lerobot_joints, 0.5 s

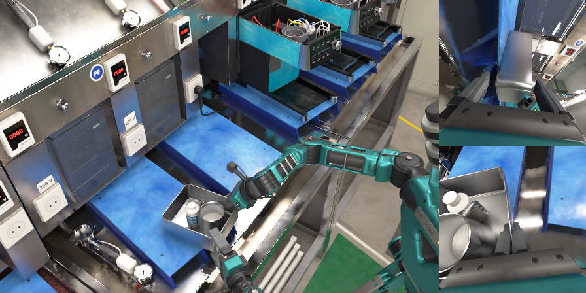R joints 83 38 -68 89 -138 100 74, 610 -285 896, 53 -40 -75, -60 -80 0, 7. L joints 68 -3 -48 39 -56 42 11, 661 -138 892, 31 -95 -3, 1 -3 100, 94. Torso joints 18. Camera 731 574 1893, -10 -75 -66, -99 16 -4
{"right_j1.pos": 83.0, "right_j2.pos": 38.3, "right_j3.pos": -67.5, "right_j4.pos": 89.0, "right_j5.pos": -138.4, "right_j6.pos": 100.3, "right_j7.pos": 74.5, "right_grip.pos": 8, "left_j1.pos": 67.9, "left_j2.pos": -2.6, "left_j3.pos": -48.5, "left_j4.pos": 38.8, "left_j5.pos": -55.9, "left_j6.pos": 41.9, "left_j7.pos": 10.6, "left_grip.pos": 100, "t1.pos": 18.4}

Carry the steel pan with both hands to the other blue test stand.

{"right_j1.pos": 83.0, "right_j2.pos": 38.4, "right_j3.pos": -67.6, "right_j4.pos": 89.2, "right_j5.pos": -138.6, "right_j6.pos": 100.1, "right_j7.pos": 74.5, "right_grip.pos": 0, "left_j1.pos": 68.2, "left_j2.pos": -3.0, "left_j3.pos": -48.4, "left_j4.pos": 38.1, "left_j5.pos": -55.9, "left_j6.pos": 42.0, "left_j7.pos": 10.3, "left_grip.pos": 59, "t1.pos": 18.4}
